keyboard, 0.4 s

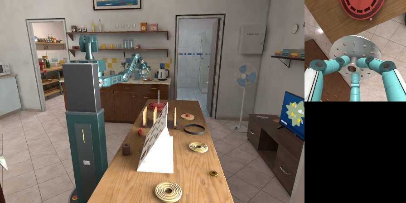R -95 299 2000, 2 96 28, -90 14 -42, 22, tips 0 -22 152, 12 7 149, -20 11 152. Base. Camera 635, 0 28 96, 100 0 0

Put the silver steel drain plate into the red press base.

> d33 f17 s9 e1 x15
